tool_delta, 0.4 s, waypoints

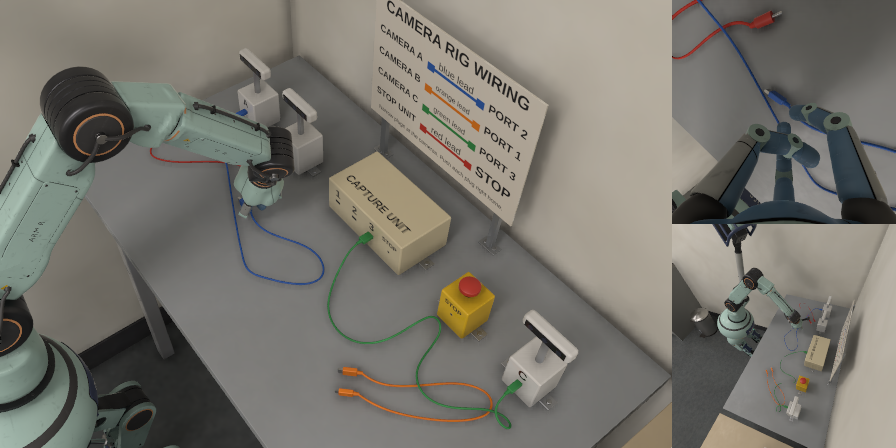R -172 1108 968, -25 90 36, 57 44 -70, 23, tips 0 28 103, 13 8 146, -13 7 147. Base. Camera 2010, 0 77 63, 100 0 0

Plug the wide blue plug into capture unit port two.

R500491521501496496501t500500500i500500500m500500500 B500500500
